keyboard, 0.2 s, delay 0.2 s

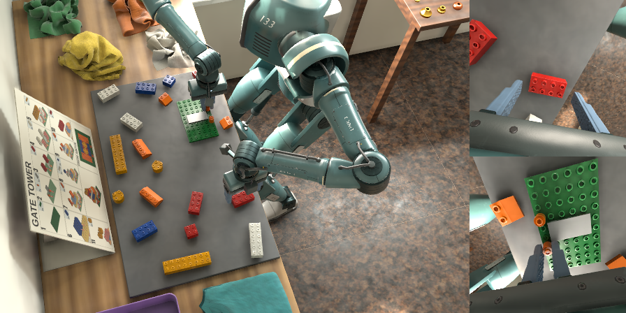R -24 1334 973, 0 100 1, -95 0 -31, 15. L 86 1315 657, 1 100 1, 90 -1 44, 82. Base. Camera 1373, 4 86 51, 100 -5 0

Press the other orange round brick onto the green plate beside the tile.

R> r4 x15 L> f15 s1
